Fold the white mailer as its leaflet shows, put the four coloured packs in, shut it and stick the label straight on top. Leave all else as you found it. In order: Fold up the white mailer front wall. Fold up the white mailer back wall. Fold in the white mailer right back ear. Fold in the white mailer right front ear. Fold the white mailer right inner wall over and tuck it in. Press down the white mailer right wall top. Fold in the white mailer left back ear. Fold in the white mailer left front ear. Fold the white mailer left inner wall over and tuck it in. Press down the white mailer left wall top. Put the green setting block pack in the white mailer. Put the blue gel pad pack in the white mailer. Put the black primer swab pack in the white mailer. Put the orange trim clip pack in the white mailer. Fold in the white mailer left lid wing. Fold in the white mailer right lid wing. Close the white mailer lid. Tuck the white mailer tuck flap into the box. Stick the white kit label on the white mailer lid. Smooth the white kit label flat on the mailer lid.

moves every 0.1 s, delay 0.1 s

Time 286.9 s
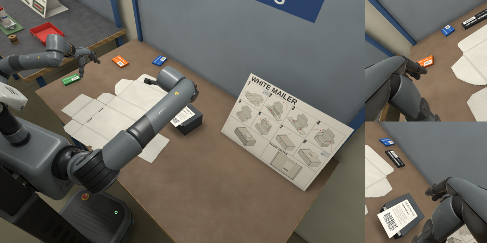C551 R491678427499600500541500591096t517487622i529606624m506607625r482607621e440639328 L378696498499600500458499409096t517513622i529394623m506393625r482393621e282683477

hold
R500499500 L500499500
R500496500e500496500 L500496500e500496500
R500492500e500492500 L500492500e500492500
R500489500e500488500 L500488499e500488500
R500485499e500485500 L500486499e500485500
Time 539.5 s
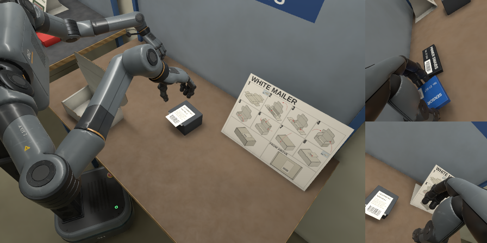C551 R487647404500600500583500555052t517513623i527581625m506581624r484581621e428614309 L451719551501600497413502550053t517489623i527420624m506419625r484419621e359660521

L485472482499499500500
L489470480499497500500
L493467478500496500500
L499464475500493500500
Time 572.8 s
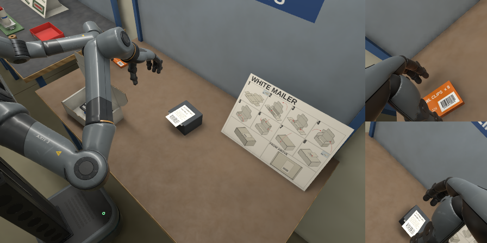C551 R458647429500600500557500582072t517502623i528590625m506591625r483591621e437634325 L400721557503600500427502431078t516501624i528406625m506407625r483406621e311664487

L499519500
L500517500
L500515500
L500509500
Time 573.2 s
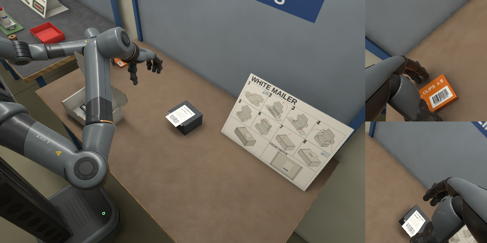C551 R458647429500600500557500582072t517502623i528590625m506591625r483591621e437634325 L400730557503600499427502431078t516501624i528406625m506407625r483406621e313665485

hold
Lt501499500
hold
Li500503500m500503500r500504500
Lt501493500i499508500m500508500r501509500
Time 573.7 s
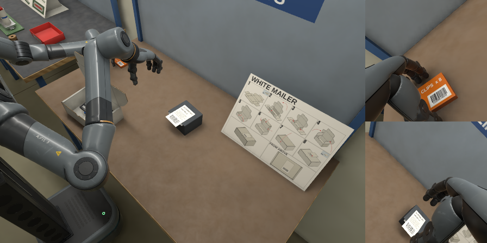C551 R458647429500600500557500582072t517502623i528590625m506591625r483591621e437634325 L400731557503600499427502431078t516501624i528406625m506407625r483406621e314665485

Lt501489500i499512500m500512500r501513500
Lt501488500i499512500m500512500r501512500
Lt500488500i499512500m500511500r501511500
Lt500488500i500505500m500505500r500505500
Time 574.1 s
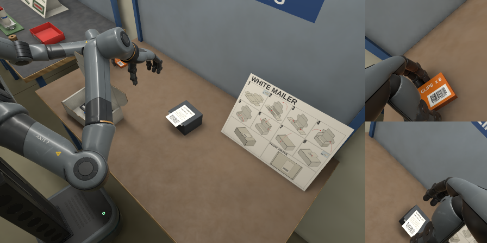C551 R458647429500600500557500583072t517502623i528590625m506591625r483591621e437634325 L400731557503600499427502431057t517494624i527420625m506420625r485421621e314665485

Lt500499500i500501500m500501500r500504500
Lt500496500i500501500r500500501
Lt501491500i500504499m500501499
Lt501489500m500502499r500501500
Lt501488500i500505500m500503500r500502499
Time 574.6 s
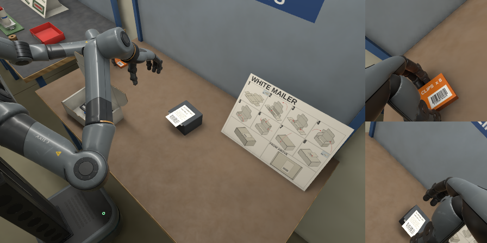C551 R458647429500600500557500582072t517502623i528590625m506591625r483591621e437634325 L400731557503600499427502431053t517493624i526423625m506423624r485423622e314665485

Li500505500m500503500
hold
Li500505499
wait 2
L500498500
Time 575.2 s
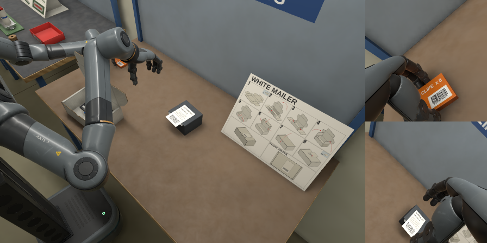C551 R458647429500600500557500582072t517502623i528590625m506591625r483591621e437634325 L400731557503600499427502431052t517492624i526424625m506424625r485424621e314665485

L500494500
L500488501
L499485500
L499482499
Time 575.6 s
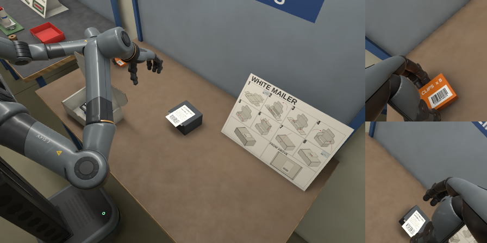C551 R458647429500600500557500582072t517502623i528590625m506591625r483591621e437634325 L400728557503600500427502431052t517492624i526424625m506424625r485424621e313665485

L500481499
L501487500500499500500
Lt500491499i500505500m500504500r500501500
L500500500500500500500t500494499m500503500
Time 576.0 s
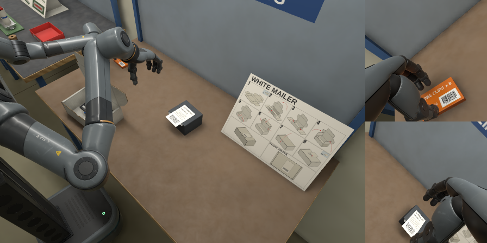C551 R458647429500600500557500582072t517502623i528590625m506591625r483591621e437634325 L400721557504600500428502431038t518482624i526428624m506426624r485425621e311665486

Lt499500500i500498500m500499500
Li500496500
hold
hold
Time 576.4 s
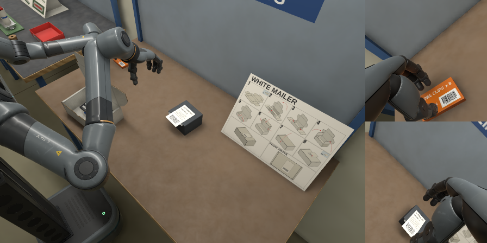C551 R458647429500600500557500582072t517502623i528590625m506591625r483591621e437634325 L400721557504600500428503431037t517480623i526427624m506426624r485426621e311665486

Lt500504501i501494502m500498501r500501500
Lt500514502i501485503m500489502r501514493
Lt500520501i502474500m500480502r502529476
Lt501522499i502475497m500475500r502530458
Lt500519497m500480499r501517458
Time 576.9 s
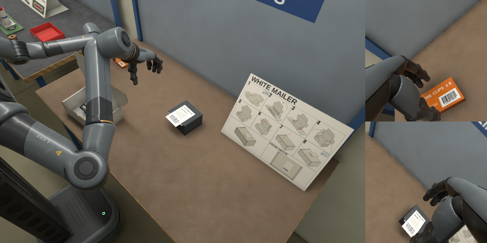C551 R458647429500600500557500582072t517502623i528590625m506591625r483591621e437634325 L400721557504600500428503431065t517494625i527410627m506414626r486443611e311665486

Lt500512497m500487498r500504473
Lr500500490
Lm500498499r500500496
Lt500498501i500503501m500503500
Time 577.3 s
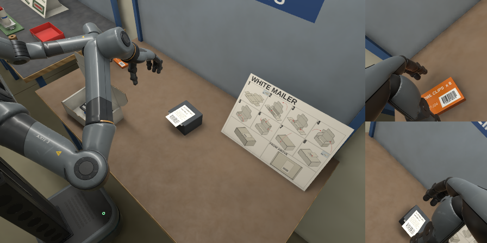C551 R458647429500600500557500582072t517502623i528590625m506591625r483591621e437634325 L400721557504600500428503431096t517512622i529394624m506393625r487460568e311665486

L501501500t500497501i500502501m500502500
L503502500501501501500t500494502i500503501m500503501r500500497
L503502500501502502500t500497501i500503501m500504500r500500501
L503502500t500495500i500504500r500500501
L502504500500501501500t500496500i500504500m500504499
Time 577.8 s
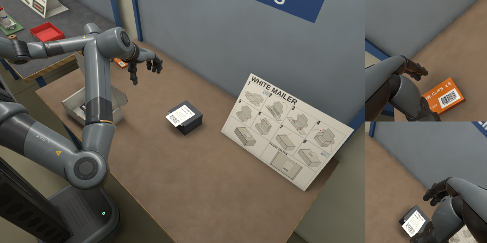C551 R458647429500600500557500582072t517502623i528590625m506591625r483591621e437634325 L401722557502600501427502432094t517508623i529398625m506397625r487460565e312664486

L502506499t500495500i500502499m500504500
L501508499501501500500i500498498m500505500
L500510500t500496500i500500498m500505500
L500512500t500499500i500500498m500500499
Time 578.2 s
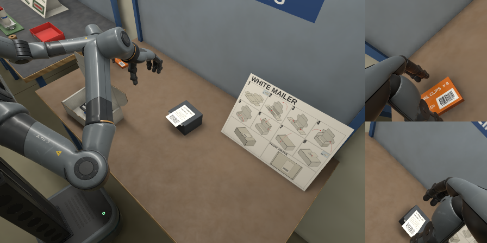C551 R458647429500600500557500582072t517502623i528590625m506591625r483591621e437634325 L401724557501600501426502433082t517502624i528406627m506402625r487460567e313664486

L500512500t500496500i501495498m500501500r500500499
L500512500t500498500i500496499m500503500r500499500
L500510500t500498500i500503500m500505501r500500501
L500505500i500504500m500504500r500500501
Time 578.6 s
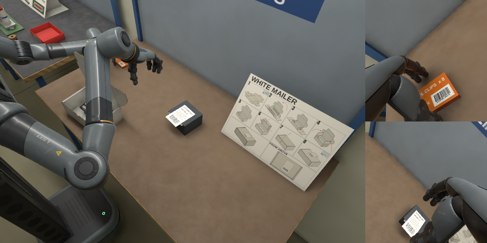C551 R458647429500600500557500582072t517502623i528590625m506591625r483591621e437634325 L401730557501600501426502433078t517499624i528402625m506405624r487460566e315664485

Li500504500
Lt500498500i500499500
Lt500494500i500501500m500503500r500500498
Lt500491500i500503500m500504500r500500497
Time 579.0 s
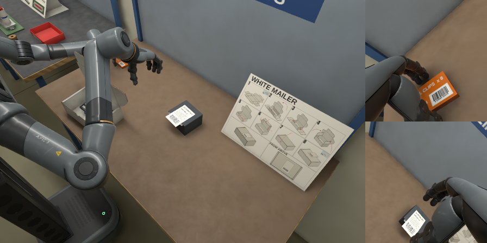C551 R458647429500600500557500582072t517502623i528590625m506591625r483591621e437634325 L401731557501600501426502433074t517498624i528406625m506409624r487460567e316664485

L500502500500500500500r500500497
Lt500502500i500501500m500497500r500500501
L500502500t500498500i500502500m500503500
Lt500492500i499507500m500509500r500500502
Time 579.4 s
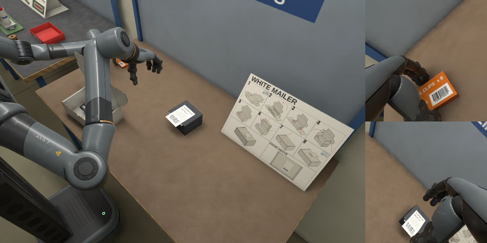C551 R458647429500600500557500582072t517502623i528590625m506591625r483591621e437634325 L402731557501600501426502433067t517494624i528409625m506411624r487460565e316664485

Lt500488500i499511500m500512500
Lt500488500i499510500m500510500
Lt500501500m500501500
Lt500497500i500498500m500502500
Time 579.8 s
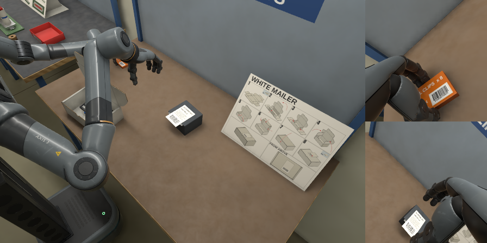C551 R458647429500600500557500583072t517502623i528590625m506591625r483591621e437634325 L401731557501600501426502433053t517489624i527420625m506420625r487460566e316664485

Lt501493500i500499500m500504499r500500497
Lm500503499
Lt501490499i500502499m500505499r500500497
Lr500500497
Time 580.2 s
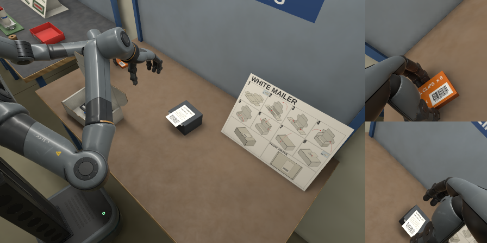C551 R458647429500600500557500582072t517502623i528590625m506591625r483591621e437634325 L401731557501600501426502433053t517489624i527419625m506420625r487460564e316664485

Li500502500m500506499r500500497
Lr500500497
Lr500500497
L500501500
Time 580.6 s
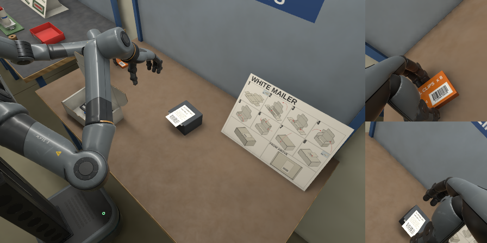C551 R458647429500600500557500583072t517502623i528590625m506591625r483591621e437634325 L401731557501600501426502433052t517489623i527420625m506420625r487460560e316664485

L500499500r500499498
L500496500
L500493501
L500491500t500491500i500502500r500499499
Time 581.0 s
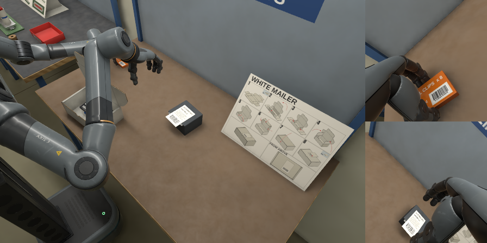C551 R458647429500600500557500582072t517502623i528590625m506591625r483591621e437634325 L401730557501600501426502433052t517488623i527419625m506420625r487459558e315664485

L500488500
L499487500
L500484500
L500484500
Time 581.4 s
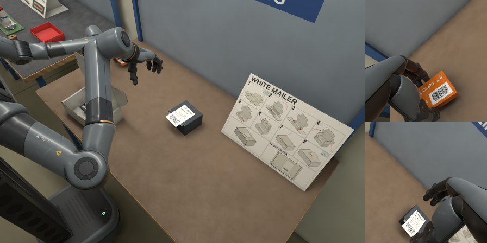C551 R458647429500600500557500582072t517502623i528590625m506591625r483591621e437634325 L401725557501600501426502433052t517488624i527419625m506420625r487458557e314664486

L500490500
hold
hold
L500497500
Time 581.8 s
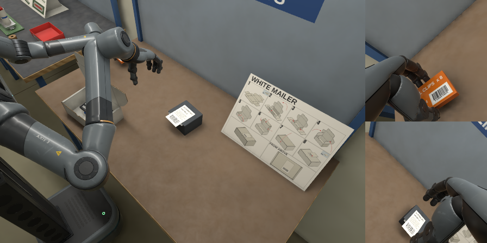C551 R458647429500600500557500582072t517502623i528590625m506591625r483591621e437634325 L401721557501600501426502433052t517488624i527419625m506420625r487458557e312664486

L500485500
L500473499
L499466495
L497465490499502500500
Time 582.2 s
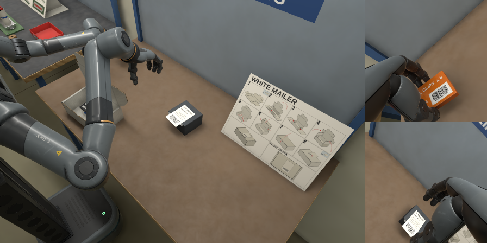C551 R458647429500600500557500583072t517502623i528590625m506591625r483591621e437634325 L401713557501600502426502433052t517488624i527419625m506420625r487458557e311663487

L495464481499503500500
L494462474499504501500
L493461469499505501500
L492461469499506500500
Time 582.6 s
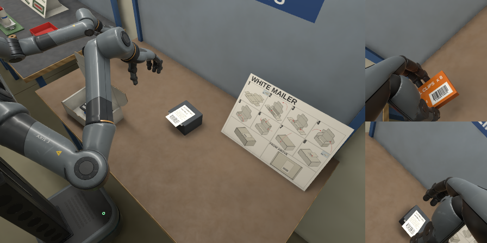C551 R458647429500600500557500583072t517502623i528590625m506591625r483591621e437634325 L399698548501600501423502437052t517488624i527419625m506420625r487458557e305663488

L492461468499506500500
L492461468499505501500t499492499r500499499
L492461468499505501500
L492462468499506501500e492494505
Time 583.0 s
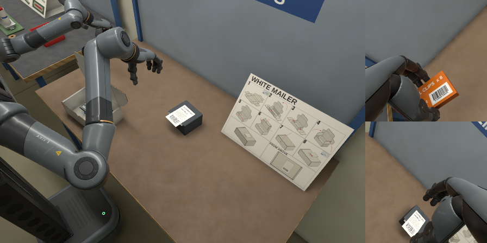C551 R458647429500600500557500583072t517502623i528590625m506591625r483591621e437634325 L396681534501600501418501443052t516488624i527419625m506420625r486457556e298663488

L492461468499506501500
L492460469499505501500
L492460469499505501500
L493461468499505501500
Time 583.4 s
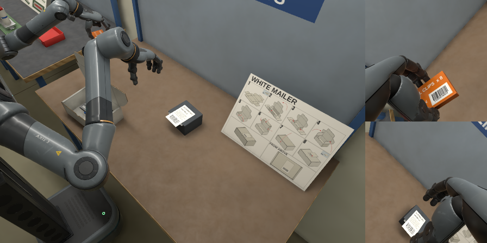C551 R458647429500600500557500582072t517502623i528590625m506591625r483591621e437634325 L392664521500600501414501450052t516488623i527420625m506420625r486457556e296661490

L493461468499506500500
L493463470499505500500
L495477481499503501500
L498491494
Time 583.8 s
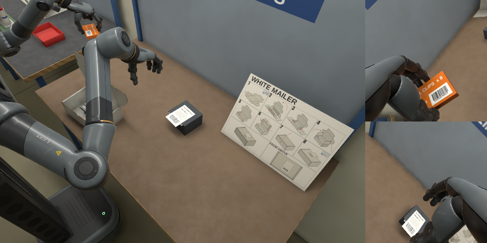C551 R458647429500600500557500583072t517502623i528590625m506591625r483591621e437634325 L389649508500600501410501456052t516488623i527420625m506420625r486457556e298659492

hold
L501500501
B499500501
L500500499 B491500509
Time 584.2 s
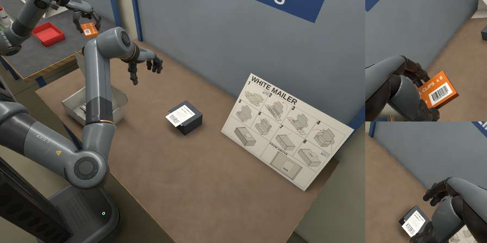C551 R458647429500600500556500583072t517502623i528590625m506591625r483591621e437634325 L389648508500600500410500457052t516488623i527420625m506420625r486457556e299658493

B476499524
R496498499 L495498499 B461499537
B451499541
B449499542
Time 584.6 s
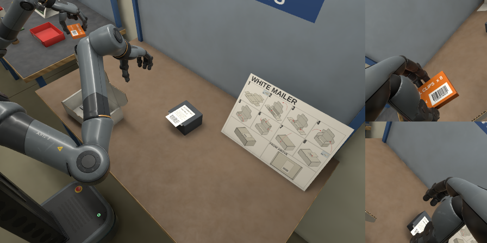C551 R446648435499600500548501588072t517502623i528590625m506591625r483591621e435634328 L370649506499600499414499448052t516488623i527420625m506420625r486457556e284658484

R497498496 L497498495501500499500t501491500 B455499540
B468500529
L508503504 B484501512
R508505505
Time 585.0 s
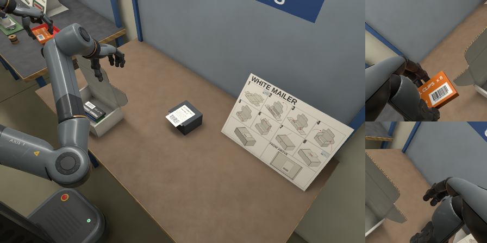C551 R424646433500600501538499592072t517502623i528590625m506591625r483591621e428634329 L340647496501600501421501439052t516488624i527420625m506420625r486457556e258658465

L507503505
hold
hold
hold
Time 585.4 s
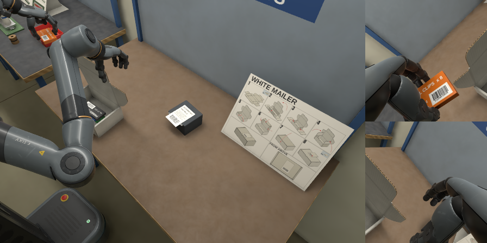C551 R427647434499600500539500592072t517502623i528590625m506591625r483591621e427634327 L344648497500600500420500440052t516488624i527420625m506420625r486457556e259658464

R498498499
hold
hold
hold
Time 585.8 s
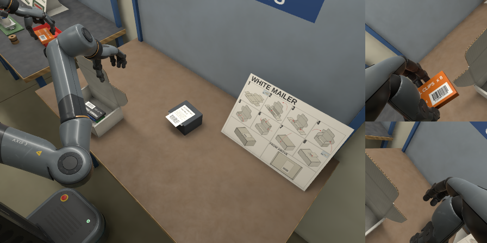C551 R426647434500600500539500592072t517502623i528590625m506591625r483591621e427634328 L343648497500600500421500439052t516488624i527420625m506420625r486457556e258658464

L505512483500498500500 B500500500
L511524465500497500500
L514530457500497500500
L516530459500496500500
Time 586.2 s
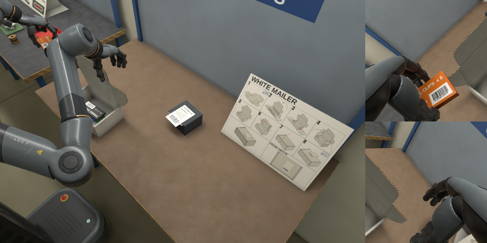C551 R426647434500600500539500592072t517502623i528590625m506591625r483591621e427634328 L345653490500600500422500437052t516488624i527420625m506420625r486457556e257661462

L516530460500496500500
L516530462500497500500
L518531463500497500500
L520532466500496500500
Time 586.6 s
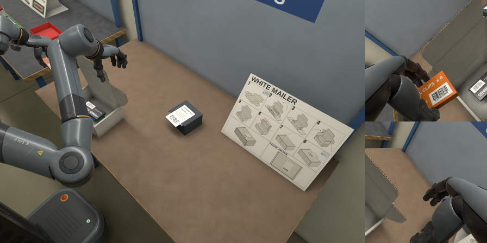C551 R426647434500600500539500592072t517502623i528590625m506591625r483591621e427634328 L353668472500600500426500433052t516488624i527420625m506420625r486457556e258666456

L523532469500496500500
L525533472499496500500
L528534476499496500500
L530534479500496499500
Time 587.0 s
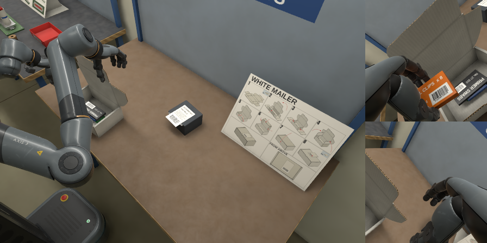C551 R426647434500600500539500592072t517502623i528590625m506591625r483591621e427634328 L364682459500600500431499428052t516488624i527420625m506420625r486457556e264671451

L532534482500496499500
L532535483500496500500e524505492
L527536488500497500500
L523537494500498499500
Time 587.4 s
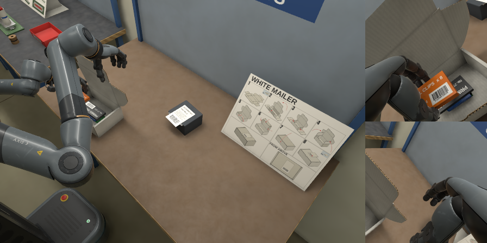C551 R426647434500600500539500592072t517502623i528590625m506591625r483591621e427634328 L377697451499600500436499424052t517488624i527420625m506420625r486457556e275674446

L516539502
L510538508
L506533508
L503526507e501500501
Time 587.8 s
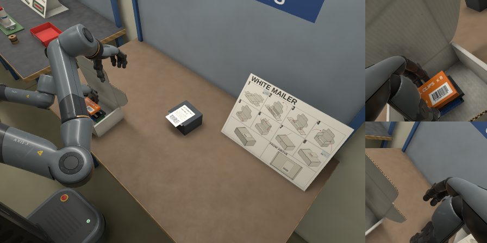C551 R426647434500600500539500592072t517502623i528590625m506591625r483591621e427634328 L384713452500600500437500423052t517488624i527420625m506420625r486457556e279675443

L501519504e500499502
L500513502
L500507500
L499504500
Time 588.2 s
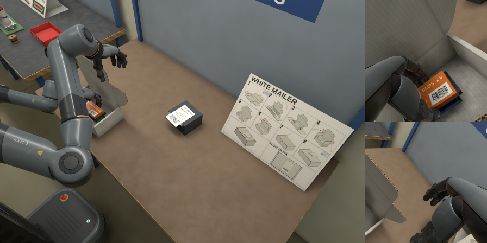C551 R426647434500600500539500592072t517502623i528590625m506591625r483591621e427634328 L385720453500600500437500423052t516488624i527420625m506421625r486457556e279675443

hold
hold
L499503501500499501500t500494499m500505499
Lt500498500i500501500m500502500
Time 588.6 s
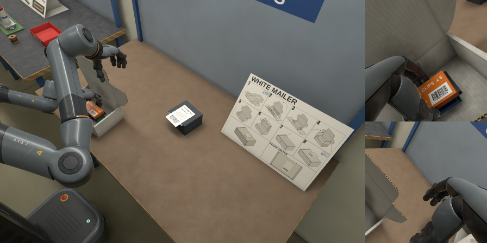C551 R426647434500600500539500592072t517502623i528590625m506591625r483591621e427634328 L385720453501600500437500423052t516488624i527420625m506420624r486457556e279675443

L499503500t500501500i500499500m500499500
Li500498500m500498500
Lt500501500i500497500m500498500
Lt500502500i500497500m500498500
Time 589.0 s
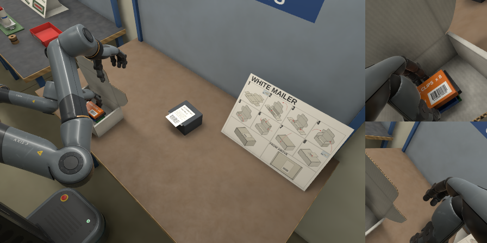C551 R426647434500600500539500592072t517502623i528590625m506591625r483591621e427634328 L385721453500600500437500422056t516490624i527418625m506418624r486457556e279675443

Lt500506500i501494500m500493500r500501502
Lt500508500i501492500m500490500r500501505
Lm500493500r500501505
Lt501503500r500501505
Lr500501505
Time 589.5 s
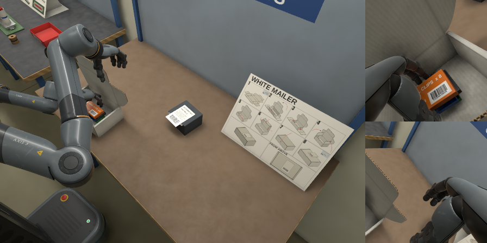C551 R426647434500600500539500592072t517502623i528590625m506591625r483591621e427634328 L385721453500600500437500422071t516497624i528409625m506409625r487458560e279675443

Lr500501505
hold
hold
hold
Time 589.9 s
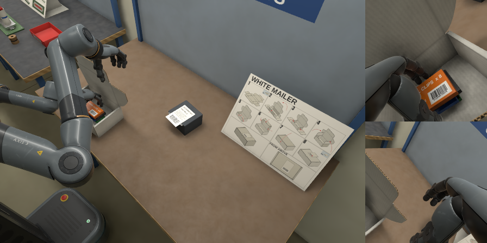C551 R426647434500600500539500592072t517502623i528590625m506591625r483591621e427634328 L385721453500600500437500422073t517498624i528409625m506409625r487459566e279675443

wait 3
L499486498
L498473496
L496467494
L494467492
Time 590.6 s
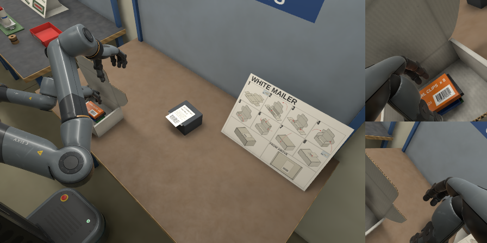C551 R426647434500600500539500592072t517502623i528590625m506591625r483591621e427634328 L384713452500600500437500422073t517498624i528409625m506409625r487459566e279675443

L492466490e500499503
L491468490
L494480493
L498493497
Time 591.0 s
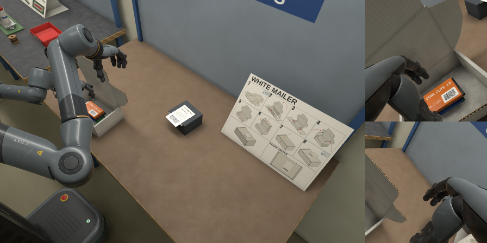C551 R426647434500600500539500592072t517502623i528590625m506591625r483591621e427634328 L381700448500600500437500422073t517498624i528409625m506409625r487459566e279675444

hold
hold
hold
Lt500501500i500498500m500499500r500501501
Lt500506500i501493500m500495500r500502514
